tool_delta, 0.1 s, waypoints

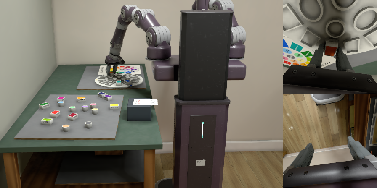R 294 560 2069, 0 100 0, -100 0 -4, 94. L -203 593 2203, -21 92 32, -84 0 -54, 36. Base. Camera 637, 0 32 95, 100 0 0

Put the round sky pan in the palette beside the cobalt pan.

R501500500500500500500 L496501491500501501499 B500500500
